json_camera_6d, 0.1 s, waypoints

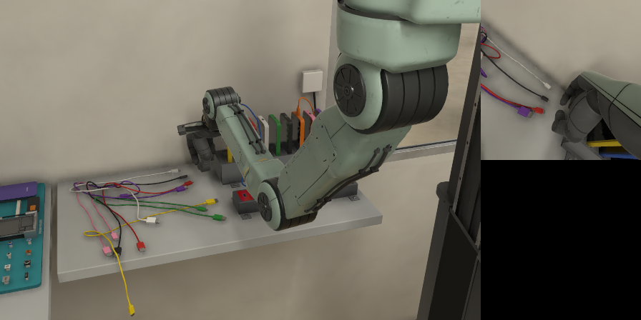R -109 20 1501, 0 88 47, -38 -43 82, 5, tips 23 39 129, 24 74 131, 7 52 89, -14 49 80. Camera 1612, -1 -88 -47
{"arm": {"position": [-0.109, 0.020, 1.501], "rotation": [-0.924, 0.182, -0.337, -0.383, -0.432, 0.817], "gripper": 0.005, "thumb": [0.023, 0.039, 0.129], "index": [0.024, 0.074, 0.131], "middle": [0.007, 0.052, 0.089], "ring": [-0.014, 0.049, 0.080]}}

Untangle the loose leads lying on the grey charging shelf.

{"arm": {"position": [-0.109, 0.022, 1.502], "rotation": [-0.929, 0.178, -0.324, -0.370, -0.437, 0.820], "gripper": 0.005, "thumb": [0.023, 0.039, 0.129], "index": [0.024, 0.074, 0.131], "middle": [0.007, 0.053, 0.090], "ring": [-0.014, 0.048, 0.080]}}
